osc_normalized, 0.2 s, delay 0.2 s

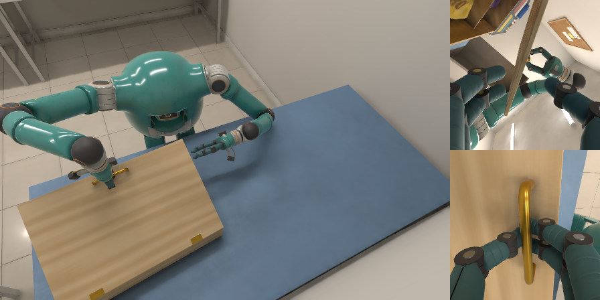R 441 -242 260, -24 -6 -97, -95 -21 24, 0, tips 0 -4 143, 12 2 144, -12 2 144. L 404 68 225, 21 -98 0, 64 14 76, 42, tips 0 30 145, 12 -29 147, -12 -29 147. Base. Camera 938 -46 1030, -53 22 -82, 31 95 5

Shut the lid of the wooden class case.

[-0.017, -0.004, -0.047, 0.006, -0.021, 0.001, 1.00, 0.000, 0.000, 0.000, 0.000, 0.000, 0.000, 0.000, 0.000, 0.000, -0.010, 0.022, 0.018, 0.000, 0.000, 0.000, 0.30, 0.000, 0.000, 0.000, 0.000, -0.007, 0.000, 0.000, -0.007, 0.000, 0.000, 0.000, 0.000]
